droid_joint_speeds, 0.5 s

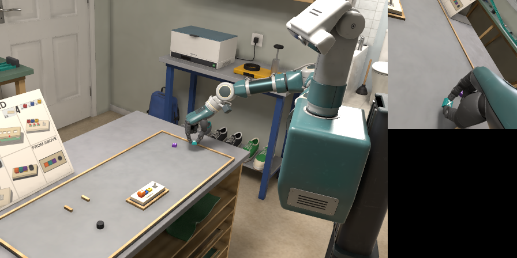R joints 78 92 -96 99 108 -38 -33, 461 -430 60, 1 1 -100, 89 46 2, 3, tips 15 33 124, 16 59 126, 6 44 68, -10 40 60, -21 39 54. Torso joints 659. Base. Camera 90 878 762, 25 -87 -43, -95 -31 8

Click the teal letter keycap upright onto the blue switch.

[-0.07, -0.20, 0.12, 0.63, -1.48, -0.11, 2.06, 1.00, 0.000, 0.000, 0.000, 0.000, 0.000, 0.000, 0.000, 0.000, -0.006, 0.000, 0.002, -0.003, -0.001, 0.002, -0.005, 0.000, 0.000, 0.000, 0.000]
